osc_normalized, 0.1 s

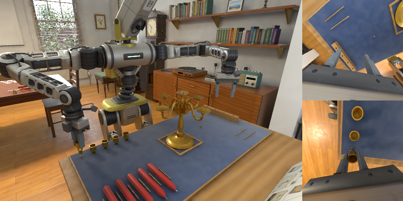R 271 -360 904, 0 0 -100, 92 39 0, 26. L 425 377 1014, 0 0 -100, -66 -75 0, 69. Base. Camera 941 -452 1316, -78 52 -35, 56 83 -1

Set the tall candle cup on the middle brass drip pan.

[0.047, 0.075, 0.075, 0.000, -0.002, 0.119, 1.00, 0.000, 0.000, 0.000, 0.000, 0.000, 0.000, -0.25, 0.000, 0.000, 0.000]
